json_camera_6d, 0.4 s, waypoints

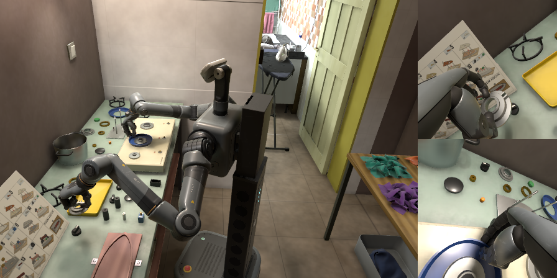R -433 -19 1745, 21 92 34, -82 -2 57, 7, tips 17 35 123, 25 58 123, 6 59 123, -13 42 58. L -480 248 1120, -4 86 50, 100 3 2, 15, tips 17 -24 108, 26 -66 110, 6 -45 63, -14 -43 56. Base. Camera 1762, 4 -87 -50
{"right": {"position": [-0.433, -0.019, 1.745], "rotation": [-0.526, 0.399, -0.751, -0.824, -0.023, 0.566], "gripper": 0.007, "thumb": [0.017, 0.035, 0.123], "index": [0.025, 0.058, 0.123], "middle": [0.006, 0.059, 0.123], "ring": [-0.013, 0.042, 0.058]}, "left": {"position": [-0.480, 0.248, 1.120], "rotation": [-0.005, -0.501, 0.865, 0.999, 0.032, 0.024], "gripper": 0.015, "thumb": [0.017, -0.024, 0.108], "index": [0.026, -0.066, 0.110], "middle": [0.006, -0.045, 0.063], "ring": [-0.014, -0.043, 0.056]}, "base": [0.000, 0.000, 0.000]}

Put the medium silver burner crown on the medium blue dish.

{"right": {"position": [-0.432, -0.026, 1.742], "rotation": [-0.526, 0.399, -0.751, -0.824, -0.022, 0.566], "gripper": 0.019, "thumb": [0.017, 0.031, 0.124], "index": [0.026, 0.070, 0.125], "middle": [0.006, 0.063, 0.125], "ring": [-0.013, 0.040, 0.065]}, "left": {"position": [-0.482, 0.244, 1.127], "rotation": [0.022, -0.500, 0.866, 0.999, 0.045, 0.001], "gripper": 0.000, "thumb": [0.019, -0.034, 0.105], "index": [0.025, -0.057, 0.105], "middle": [0.006, -0.045, 0.063], "ring": [-0.014, -0.043, 0.056]}, "base": [0.000, 0.000, 0.000]}
